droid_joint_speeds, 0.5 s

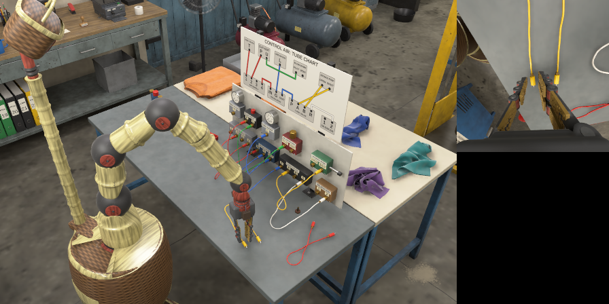R joints 43 5 41 101 -11 31 86, 361 -348 42, -5 -9 -99, 87 -49 0, 26. Torso joints 169. Base. Camera -584 -1046 1394, 61 50 -61, 62 -78 -2

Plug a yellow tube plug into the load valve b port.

[-0.01, 0.00, 0.00, 0.00, 0.00, 0.00, -0.01, 0.80, 0.000, 0.000, 0.000, 0.000]
